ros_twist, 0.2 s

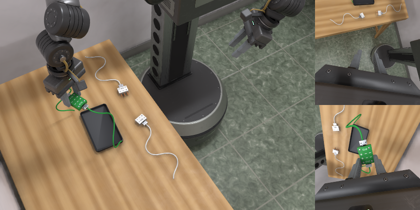R 302 -672 1050, 5 2 -100, 42 -91 1, 35. L 425 -173 1100, -22 -43 -88, -89 45 0, 34. Camera 920 -793 1928, -45 31 -84, 53 85 3

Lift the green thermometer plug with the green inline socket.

right_twist: {linear: {x: 0.029, y: 0.176, z: 0.062}, angular: {x: -0.01, y: -0.01, z: 0.46}}
right_gripper: {position: 0.025}
left_twist: {linear: {x: -0.024, y: -0.102, z: 0.019}, angular: {x: -0.44, y: 0.24, z: 0.00}}
left_gripper: {position: 0.034}
